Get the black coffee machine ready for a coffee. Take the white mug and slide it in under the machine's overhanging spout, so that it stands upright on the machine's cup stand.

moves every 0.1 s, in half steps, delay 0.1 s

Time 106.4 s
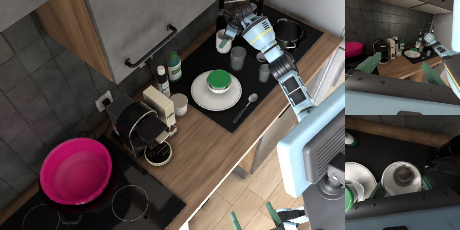C557 R537824567464593510527500596078e597802503 L540769338468507594594517531110e574819232

hold
R494478492
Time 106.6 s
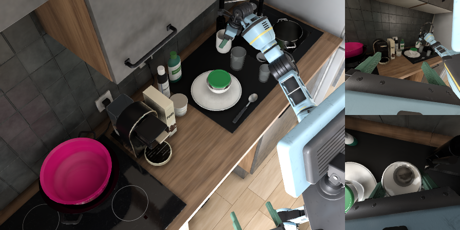C557 R537824567464593510527500596078e597802503 L540769338468507594594517531110e574819232

R488456478500502500500
R472446453500504500500
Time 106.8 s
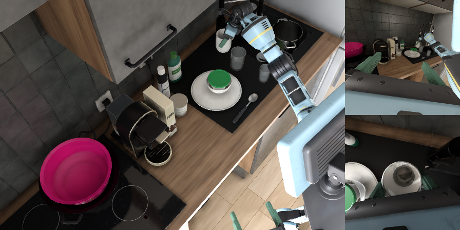C557 R536820565464593510527500596078e595802502 L540769338468507594594517531110e574819232

R460450434500508500500
R452458419499510501500
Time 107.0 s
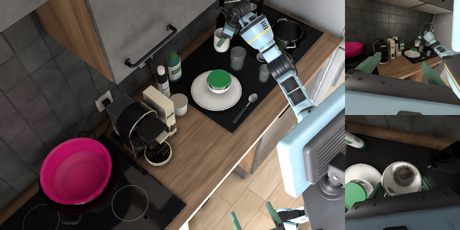C557 R531815559465593512530499595078e595802502 L540769338468507594594517531110e574819232

R451464410499510501500
R454472405500510500500
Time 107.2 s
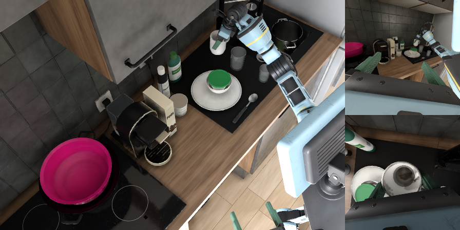C557 R526811550465593513534500594078e595803502 L540769338468507594594517531110e574819232

R455476400499512501500
R456480399499514501500
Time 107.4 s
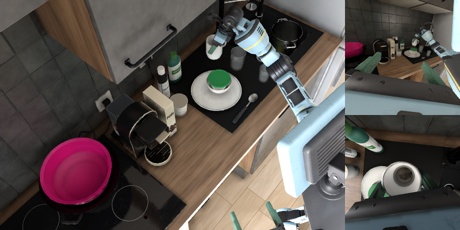C557 R521809539465593515538499592078e594805502 L540769338468507594594517531110e574819232

R459482399497514500500e475506491
R463484397499514499500e475498491
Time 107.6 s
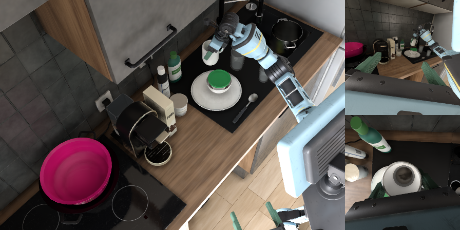C557 R517807528466593517543500590078e592805501 L540769338468507594594517531110e574819232

R468486395500516500500e475494491
R472488394499516501500e475492491
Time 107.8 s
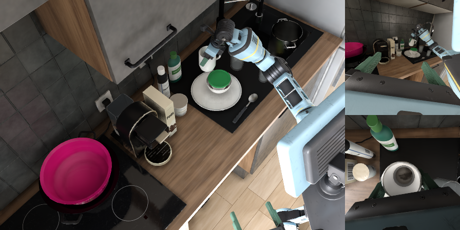C557 R512805515468593520550499587078e589805500 L540769338468507594594517531110e574819232

R476490395497516500500e473490489
R483492393499518499500e474478490
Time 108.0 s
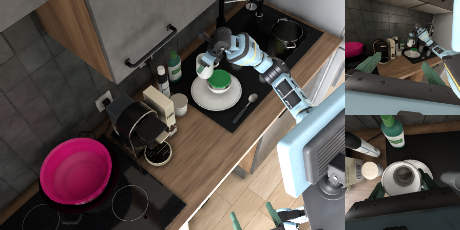C557 R510804506468593520554500584078e586804499 L540769338468507594594517531110e574819232

R486492390500520500500e478468491
R491494390499520501500e481462488 Le501500499
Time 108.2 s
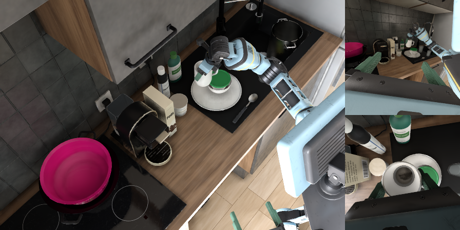C557 R509804495470592523560499580078e584800498 L540769338468507594594517531110e575819232

R497498390497520500500e478460486 Le499500501
R503500392499520499500e478456483
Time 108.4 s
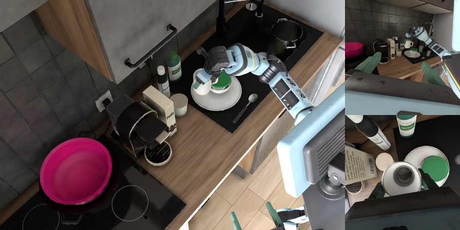C557 R508804483471592525566500575078e582796496 L540769338468507594594517531110e574819232

R507502391499520499500e475456480
R511508392499518499500e470460476
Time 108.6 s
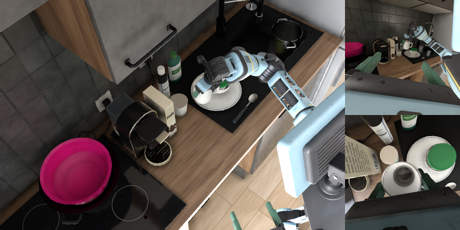C557 R509804471474593527572500570078e579791494 L540769338468507594594517531110e574819233

R516514393499518499500e466466472
R514520394500516500500e467464471
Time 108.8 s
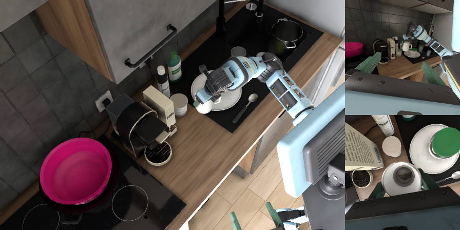C557 R511806457476593529577500564078e575788491 L540769338468507594594517531110e574819233

R511528395500514500500e466456464
R505536396499512499500e460462458
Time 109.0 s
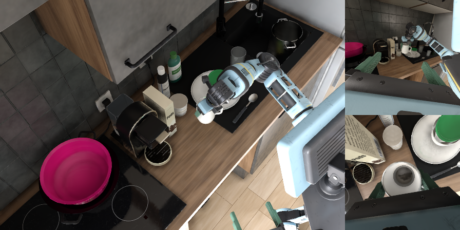C557 R511809449477592531580500561078e571783488 L540769338468507594594517531110e574819233

R495542401499508499500e452474452
R482550406e445488445
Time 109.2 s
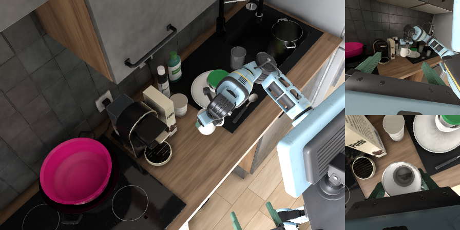C557 R511815435478592531582500557078e566780483 L540769338468507594594517531110e574819233

R473554408e447486442
R463554413e449488438
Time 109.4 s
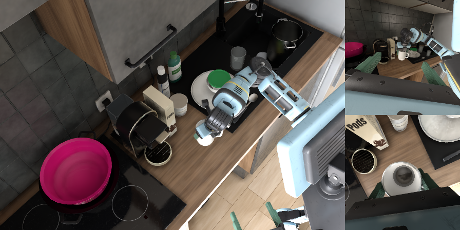C557 R507821426479593531582499557078e560779476 L540769338468507594594517531110e574819233

R457552416499496501500e447500433
R459550420e450512436
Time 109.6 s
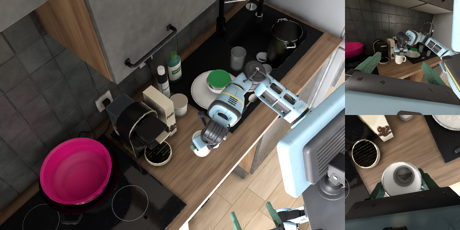C557 R504825419478593531581500558078e554779469 L540769338468507594594517531110e574819233

R464544427500500500500e454512434
R477530439500502500500
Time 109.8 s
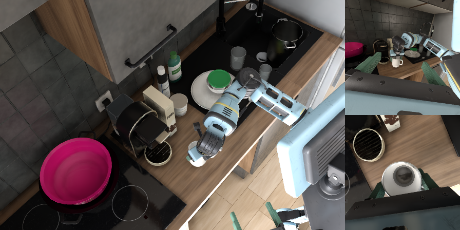C557 R500831411478593531581500558078e549780462 L540769338468507594594517531110e574819233

R492516455499504501500
R500506476
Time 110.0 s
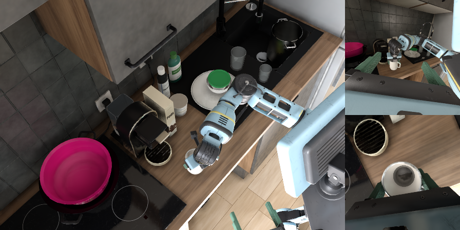C557 R498833406479593531582500557078e547781457 L540769338468507594594517531110e574819233

hold
hold
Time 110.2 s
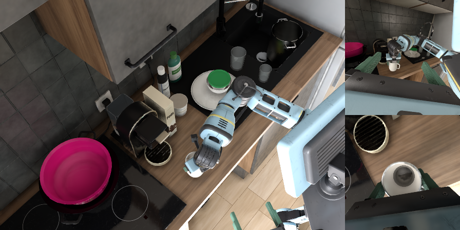C557 R499833405478593531582500557078e546781457 L540769338468507594594517531110e574819232

hold
R500512500
R500526500
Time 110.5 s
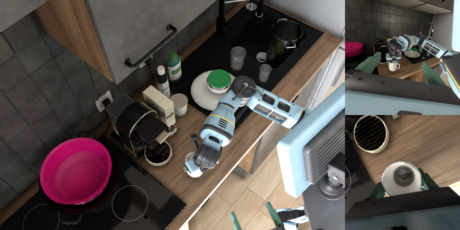C557 R498833405478593531582501557078e546781457 L540769338468507594594517531110e574819232

R500530500
R500526500
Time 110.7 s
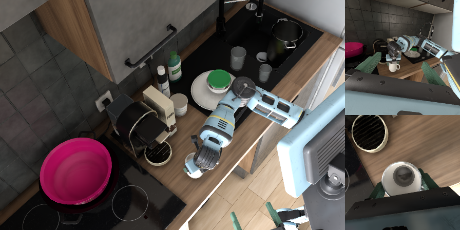C557 R498837405478593531582500557078e546783457 L540769338468507594594517531110e574819232

R500514500
R500510500
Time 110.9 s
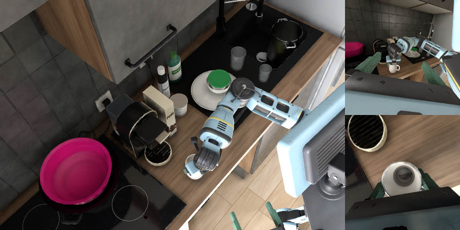C557 R498838405478592531582500557077e545783457 L540769338468507594594517531110e574819233

hold
R500510500499500499500
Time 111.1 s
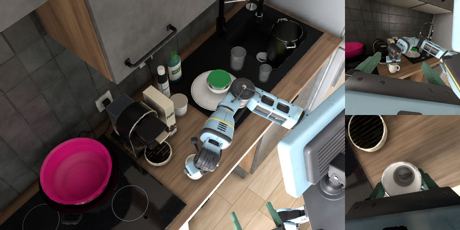C557 R498838405478592532582500557078e545783456 L540769338468507594594517531110e574819232

R500512500499500499519
hold
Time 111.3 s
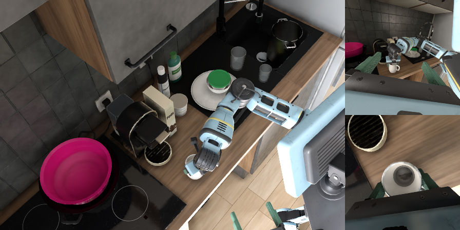C557 R498838405479592532582500557080e545784456 L540769338468507594594517531110e574819232

hold
hold
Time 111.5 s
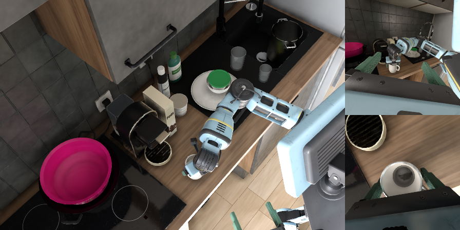C557 R498840405479593531582499557097e545784457 L540769338468507594594517531110e574819232

R500498500
R499492501504496504500
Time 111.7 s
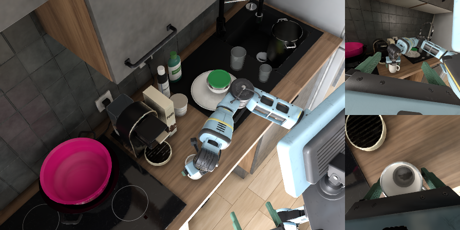C557 R498840405479593531582500557097e545784457 L540769338468507594594517531110e574819232

R497488500510492509500
R497488500516490515500
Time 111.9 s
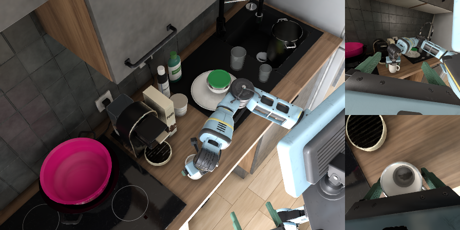C557 R498839405476592533581500558097e545783456 L540769338468507594594517531110e574819232

R497490500519486517500
R499492501521484519500
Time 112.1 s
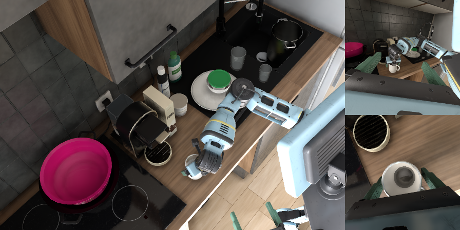C557 R498837405470588537579501562097e545782455 L540769338468507594594517531110e574819232

R499492501521484522500
R497492500521484522500
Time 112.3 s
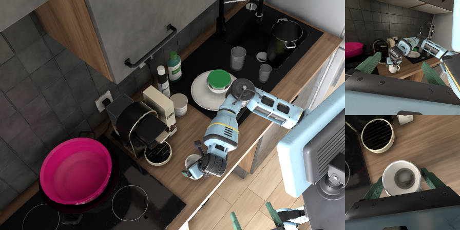C557 R498836405459580543573502568097e545781454 L540769338468507594594517531110e574819232

R497492500521484522500e501482487
R499492501522484523500
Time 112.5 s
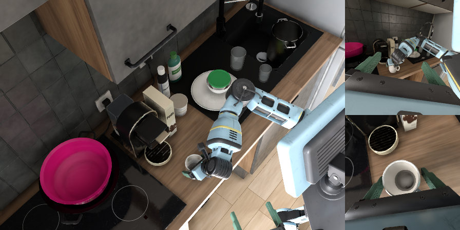C557 R497836405452575545570502571097e545779453 L540769338468507594594517531110e574819233

R499492501521482524500
R497494500520482523500
